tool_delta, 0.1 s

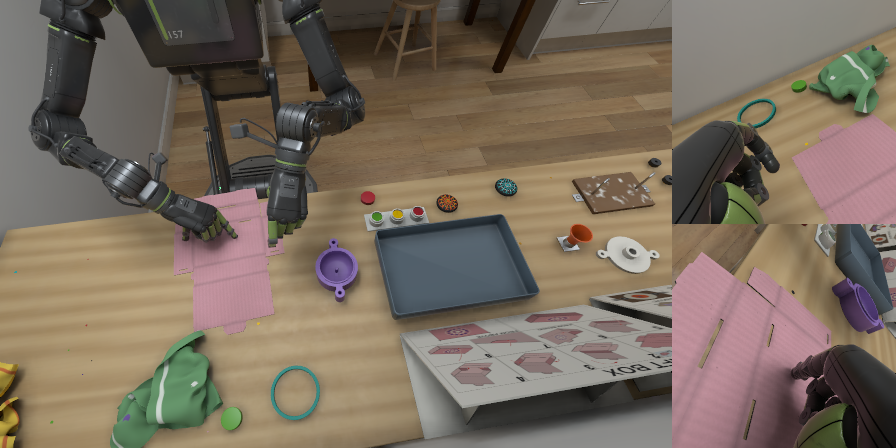R -313 739 407, 0 98 -19, 100 0 1, 71, tips 9 -10 123, 14 108 123, 6 44 74, -10 40 66, -21 39 60. L -138 617 356, -33 94 -11, -12 7 99, 35, tips 15 -12 112, 15 -82 113, 6 -44 74, -10 -40 66, -21 -39 59. Base. Camera 749, 0 86 51, 100 0 0

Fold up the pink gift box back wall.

R510495505501502504496t509502501i502498501m500499500r500500501l500500501 L500500500500500500499t500500500i500500500m500500500r500500500l500500500 B500500500
